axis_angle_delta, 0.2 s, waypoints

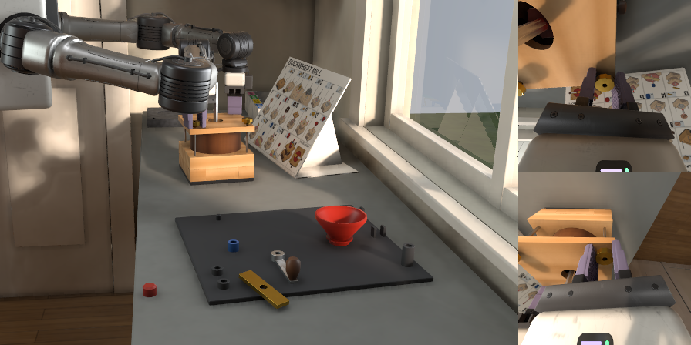R 428 -165 163, 0 0 -100, -99 -12 0, 25. L 577 -37 164, 0 0 -100, 33 94 0, 28. Base. Camera -18 -1810 563, 34 89 -30, 94 -35 2

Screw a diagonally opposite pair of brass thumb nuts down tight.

right position: 0.0 0.1 0.1; gripper: 3.6
left position: -0.1 0.1 0.1; rotation: 0.93 0.37 0.03 0.2; gripper: 3.7
base: 0.0 0.0 0.0
